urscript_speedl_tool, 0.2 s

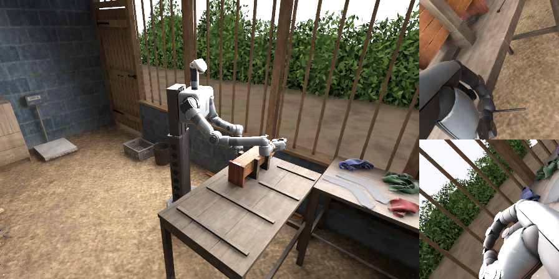R 510 767 1563, 21 10 97, 98 -1 -21, 0, tips 17 36 107, 25 54 109, 6 44 66, -13 42 58. L 232 1007 1755, -1 100 -1, -7 1 100, 0, tips 16 -40 108, 24 -49 109, 6 -45 64, -13 -41 57. Base. Camera 1815, 0 44 90, 100 0 0

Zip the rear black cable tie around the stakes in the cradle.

speedl(in_tool([-0.014, -0.024, 0.015, 0.19, -0.21, -0.31]), a=5) # right
rq_move(255) # right
set_thumb([0.000, 0.000, 0.000]) # right
set_index([0.000, 0.000, 0.000]) # right
set_middle([0.000, 0.000, 0.000]) # right
set_ring([0.000, 0.000, 0.000]) # right
speedl(in_tool([-0.084, -0.031, -0.093, -0.18, 0.43, 0.15]), a=5) # left
rq_move(255) # left
set_thumb([0.000, 0.000, 0.000]) # left
set_index([0.000, 0.000, 0.000]) # left
set_middle([0.000, 0.000, 0.000]) # left
set_ring([0.000, 0.000, 0.000]) # left
set_base([0.000, 0.000, 0.00])
